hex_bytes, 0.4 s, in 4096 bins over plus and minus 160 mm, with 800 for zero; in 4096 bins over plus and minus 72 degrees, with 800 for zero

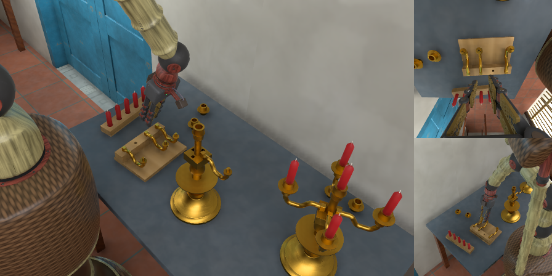R -142 800 921, -29 93 23, -64 -1 -77, 28. Base. Camera 1700, 3 70 72, 100 -4 0

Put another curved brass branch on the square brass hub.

7E17B49D47FB7F97F4C90800800800
